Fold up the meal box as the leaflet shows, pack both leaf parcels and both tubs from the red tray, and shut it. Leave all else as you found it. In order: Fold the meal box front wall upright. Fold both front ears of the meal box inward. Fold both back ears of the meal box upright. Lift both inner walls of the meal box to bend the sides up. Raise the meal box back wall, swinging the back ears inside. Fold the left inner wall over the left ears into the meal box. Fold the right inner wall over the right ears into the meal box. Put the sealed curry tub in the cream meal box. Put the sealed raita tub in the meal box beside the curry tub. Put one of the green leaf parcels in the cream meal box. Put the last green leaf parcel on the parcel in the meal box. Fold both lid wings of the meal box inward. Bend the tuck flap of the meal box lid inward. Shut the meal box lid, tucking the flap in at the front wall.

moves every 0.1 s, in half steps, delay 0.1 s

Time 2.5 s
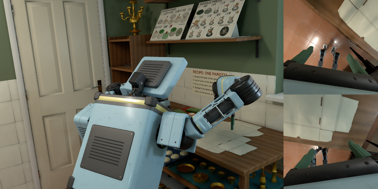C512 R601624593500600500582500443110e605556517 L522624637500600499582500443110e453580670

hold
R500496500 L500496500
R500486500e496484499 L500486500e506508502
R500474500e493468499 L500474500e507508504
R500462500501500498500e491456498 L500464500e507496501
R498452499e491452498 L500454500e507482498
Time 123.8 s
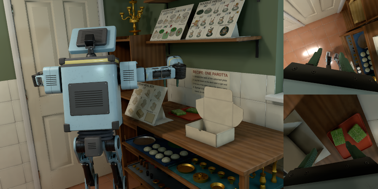C512 R558607784498600506597501525098e561559702 L376609771501597525600500497055e300564755

R545610483500494500503
R530616489
R518612493
R506570498
R502524500
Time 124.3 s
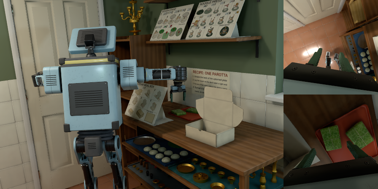C512 R567636780497600506595501531101e561564702 L376609771501597524600500497055e300565755

hold
hold
hold
hold
R500498500
R502498498
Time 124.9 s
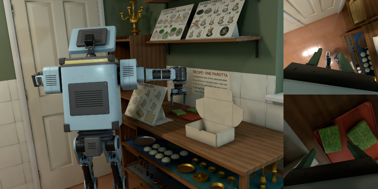C512 R567637780498600506595500531101e561564702 L376609771501597524600500497055e300564755

hold
hold
hold
R500530502500498500500
R500558502
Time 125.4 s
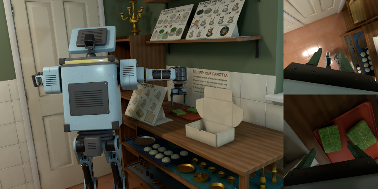C512 R567639780498600506595500531101e561564702 L376609771501597525600500497055e300564755

R500572502500498500500
R502566500e495512518
R500554500
R500534502502500500476
R500520498
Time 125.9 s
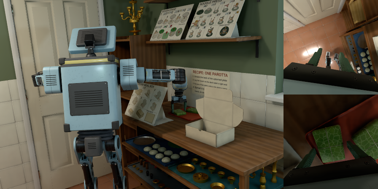C512 R567654780497600507595500532092e560568706 L376609771501597524600500497055e300564754

R500508498
hold
hold
hold
R500456500
R500408498
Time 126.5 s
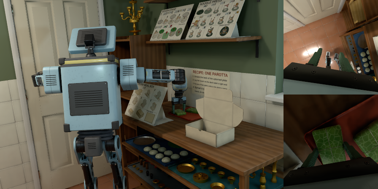C512 R567652780497600506595501532082e560567705 L376609771501597524600500497055e300564754

R500380500
R496382500
R488386504498502500500
R480388509498504500500
R468392513500512500500
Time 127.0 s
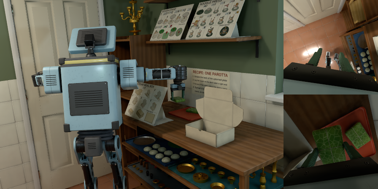C512 R565621781498600506595500531082e562561700 L376609771501597524600500497055e300564754

R455394517500518500500
R441404522500522500500
R431414526500522500500
R423424528498522500500e489488546
R415430533498522500500e486484554
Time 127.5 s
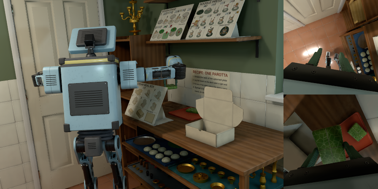C512 R549597787499600507599500512082e560558708 L376609771501597524600500497055e300564755

R411434535500522500500
R415442531500522502500
R447464518500514502500
R482488507
hold
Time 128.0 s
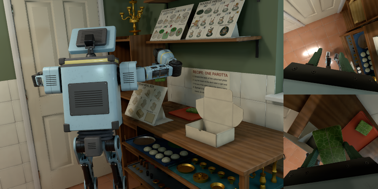C512 R532585793500600507600500497082e556555720 L376609771501597524600500497055e300565755

hold
hold
hold
B500500497
B500500490
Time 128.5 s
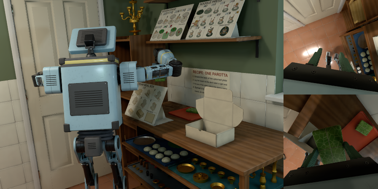C512 R532585793500600507600500497082e556555720 L376609771501597524600500497055e300565755

B500500480
B501501470
B501501460
B501501450
B501501442
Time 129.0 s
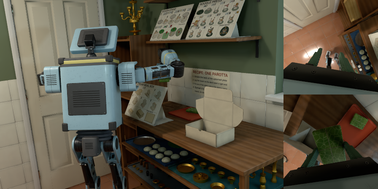C512 R544585778501600507599500484082e559555702 L387609775504597524599500485055e309565769

B502501435
B502502430
B502502425
B502502422
B502501420
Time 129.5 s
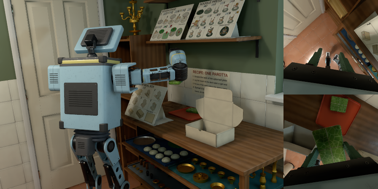C512 R563585742503600506591500459082e558555665 L411609781510597522591500459055e334565796

B501501419
B501501421
B502502423
B502502427
B502502433
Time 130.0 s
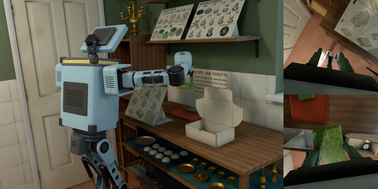C512 R573585698504600506575500434082e545555626 L437609780516597518576500434055e368565816

B501501439
B501501446
B501501456
B501501465
B501500476
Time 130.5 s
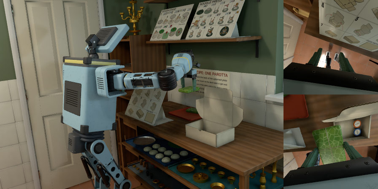C512 R572585669505600505562500421082e531555604 L454609775519597515562500421055e393565823

B500500486
hold
hold
hold
hold
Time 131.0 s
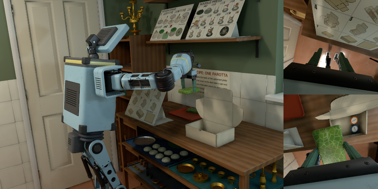C512 R571585665505600504560500420082e529555601 L456609774520597515560500420055e396565824

hold
hold
hold
R530532480
R560568460
R569590451500502500500
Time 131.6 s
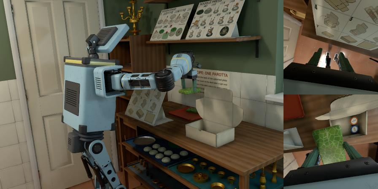C512 R575590663505600504560500420082e528557600 L456609774520597515560500420055e396565824

R562592454
R550600463
R540608473500502500500
R529614482
R520618487500502497500e501526506
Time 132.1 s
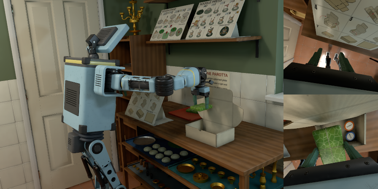C512 R589617653505600504559501419082e528565600 L456609774520597515560500420055e396565824

R509622492e501528508
R502618497e503532512
R500608500
R499594502
R500566503
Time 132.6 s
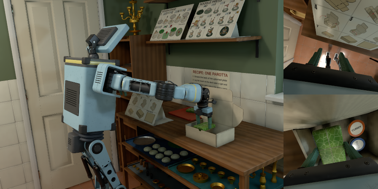C512 R591647651506600504558500419082e529573604 L456609774519597515560500420055e396565824

R500542500
R498520499
hold
hold
R500500500500500500513
